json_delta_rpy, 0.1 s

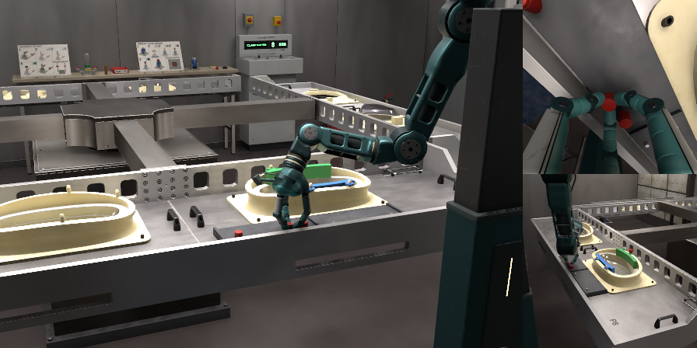R 204 407 937, 0 0 -100, 43 -90 0, 14, tips 0 -17 152, 13 8 152, -12 7 151. Base. Camera -1135 1013 1523, 89 -35 -29, -36 -93 0

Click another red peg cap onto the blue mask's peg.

{"arm": {"position": {"x": 3.2, "y": -3.8, "z": 10.3}, "rotation": {"roll": 0.8, "pitch": 0.0, "yaw": -0.5}, "grip": 0.00}}
